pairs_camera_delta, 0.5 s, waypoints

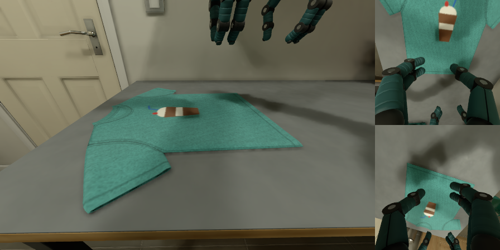R 214 -210 287, -4 81 59, 39 55 -74, 49, tips 0 -33 145, 12 32 147, -12 32 147. L 62 -175 236, 2 80 61, -11 -60 79, 49, tips 0 34 145, 12 -33 147, -12 -33 147. Base. Head 0 32. Camera 161, 0 -85 -52

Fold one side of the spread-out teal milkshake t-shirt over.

R: position x=-21 y=+16 z=+69 rotation rx=-2.9 ry=+11.4 rz=+5.6 grip=+1 thumb thumb_x=+0 thumb_y=+0 thumb_z=+0 index index_x=+0 index_y=+0 index_z=+0 middle middle_x=+0 middle_y=+0 middle_z=+0 | L: position x=-184 y=+0 z=+85 rotation rx=-4.5 ry=+1.5 rz=+2.3 grip=+1 thumb thumb_x=+0 thumb_y=+0 thumb_z=+0 index index_x=+0 index_y=+0 index_z=+0 middle middle_x=+0 middle_y=+0 middle_z=+0 | base forward=+0 left=+0 turn_left=+0.0 | head pan=-0.2 tilt=-0.1
